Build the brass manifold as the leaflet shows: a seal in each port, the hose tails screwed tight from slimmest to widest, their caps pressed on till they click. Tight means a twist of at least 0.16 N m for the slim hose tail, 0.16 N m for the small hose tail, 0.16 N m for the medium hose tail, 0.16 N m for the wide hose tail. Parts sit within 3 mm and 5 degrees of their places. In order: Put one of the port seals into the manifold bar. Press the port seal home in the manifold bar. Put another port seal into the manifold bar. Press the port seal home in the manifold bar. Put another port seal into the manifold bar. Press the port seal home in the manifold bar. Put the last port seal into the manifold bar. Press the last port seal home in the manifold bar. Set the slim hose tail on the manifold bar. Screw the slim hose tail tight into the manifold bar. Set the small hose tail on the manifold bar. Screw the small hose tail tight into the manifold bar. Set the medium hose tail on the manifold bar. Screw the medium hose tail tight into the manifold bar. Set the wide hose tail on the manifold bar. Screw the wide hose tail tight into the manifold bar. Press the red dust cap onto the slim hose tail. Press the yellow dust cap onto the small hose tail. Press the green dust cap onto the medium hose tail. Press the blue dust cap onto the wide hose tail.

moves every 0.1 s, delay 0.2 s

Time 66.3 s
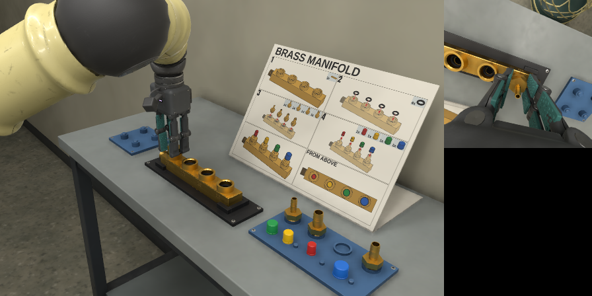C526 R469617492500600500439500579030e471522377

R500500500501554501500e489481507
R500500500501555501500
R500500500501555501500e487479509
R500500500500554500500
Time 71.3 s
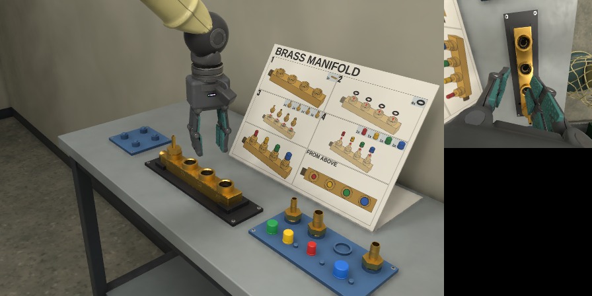C526 R493607473500600500408500462042e415471422

R538505468499453499500e541522446
R538504469499453499500e539526444
R539505467499453499500e536529446
R537505469499453499500e532531450
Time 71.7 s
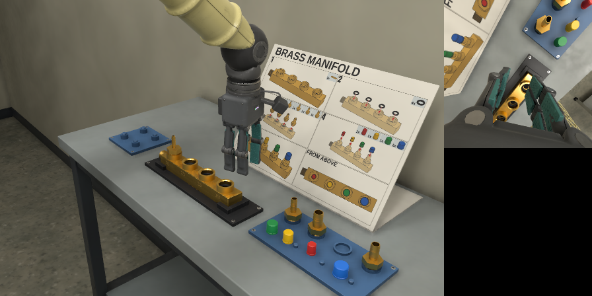C526 R511610459499600501457500410042e435479397

R535504471499452499500e528533453
R529504476499454499500e523532460
R523504481499458499500e519528467
R515504488499469499500
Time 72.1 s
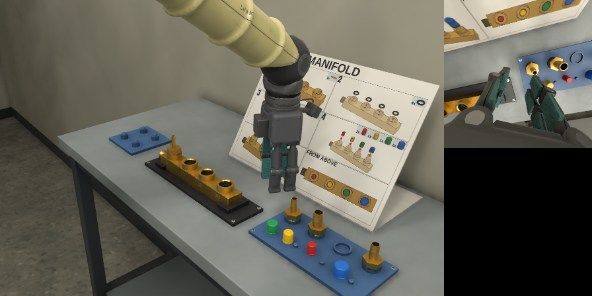C526 R527612445499600500527501404042e449493374

R508503494500480499500
R502501498500490499500
hold
hold
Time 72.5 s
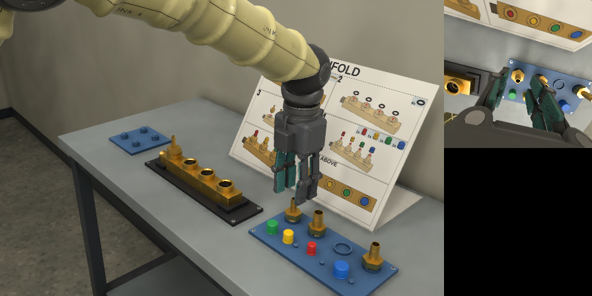C526 R533613440500600500564501423042e456503363

hold
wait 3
R498507501
R498515501
R499520501
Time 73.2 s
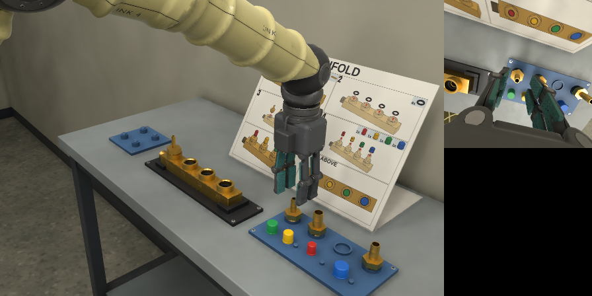C526 R533613440500600500564500424042e456503363

R499520501
R499518501500501500500e506508502
R499513501
R499508500
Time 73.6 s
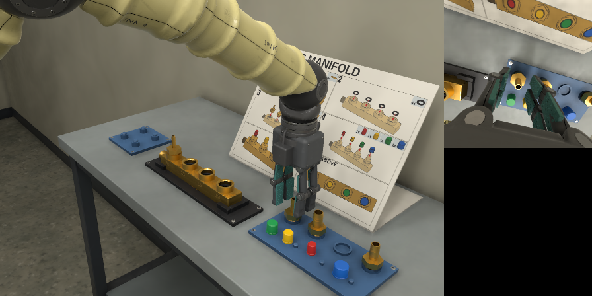C526 R533621440500600500564500423042e458505365

hold
hold
hold
R500499500500500500478
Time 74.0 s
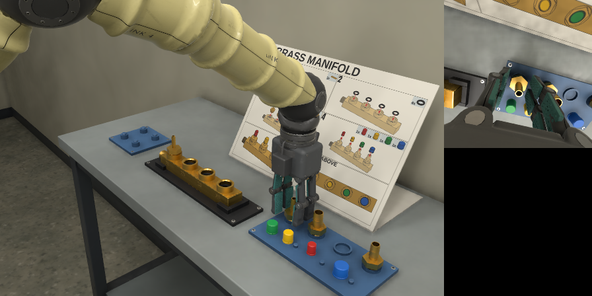C526 R532625440500600500564500423042e459507365

hold
hold
hold
hold
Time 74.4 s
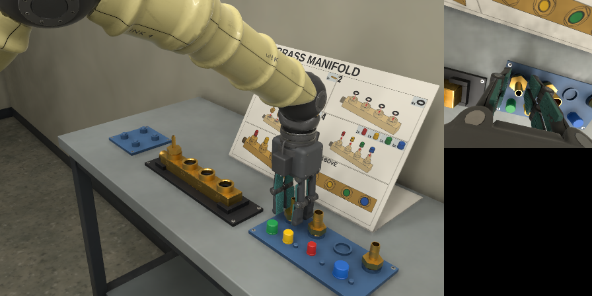C526 R533625440500600500564500423029e459507365

hold
R499492501
R497485502500498500500
R490478507500490500500
R483476512500480500500
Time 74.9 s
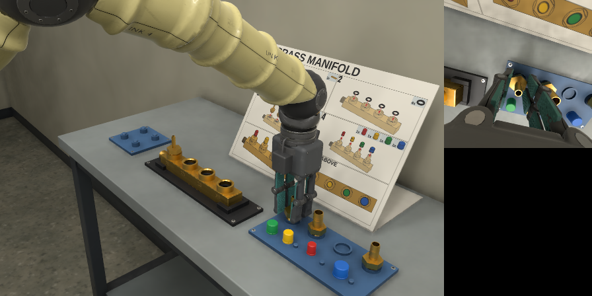C526 R533623441500600500564500423030e459506365

R477479518499466499500e497500487
R472485522499455500500e501507485
R470490523499450500500e503509488
R469492524500449500500e505511489
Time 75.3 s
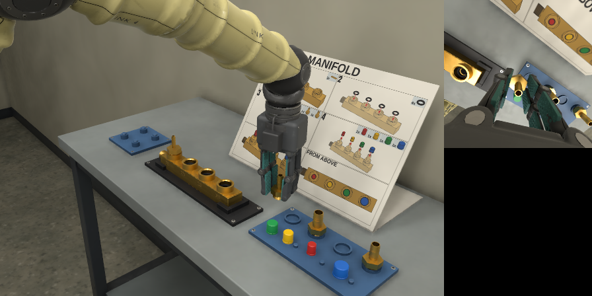C526 R524614447501600500589499454030e456504361

R469493524500449500500e506511492
R469495524499449500500e507511496
R469497524499449500500e508511498
R468497524500449500500e508510500
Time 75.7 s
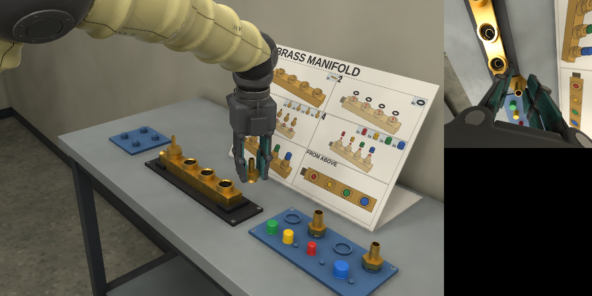C526 R511611457500600500596500529030e458508357

R468497524500449500500e508510502
R468497524500449500500e508510505
R470497524500449500500e508509507
R470498523500448500500e508509508
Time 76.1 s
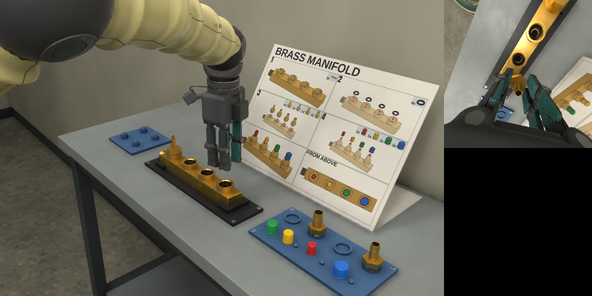C526 R498610467500600500548500588030e461513358

R473498520500449500500e508509508
R477498517500449500500e508510507
R482499514500452500500e508511506
R486500511500456499500e508511505
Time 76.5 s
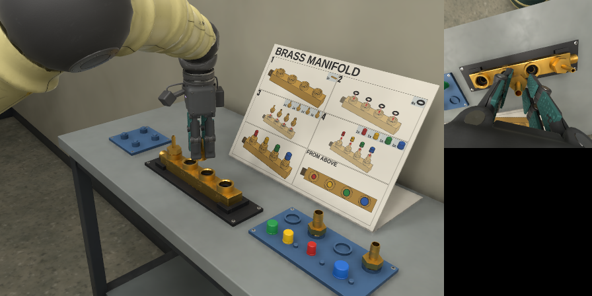C526 R485609476500600500471500596030e465516361

R490501507500467500500e506508503
R494501504500479500500e504506502
R497501502500490500500
hold
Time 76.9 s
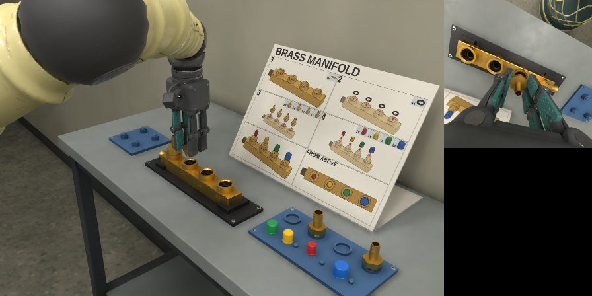C526 R480610480500600500424500565030e468520364

hold
hold
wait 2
R498507501
R498514501
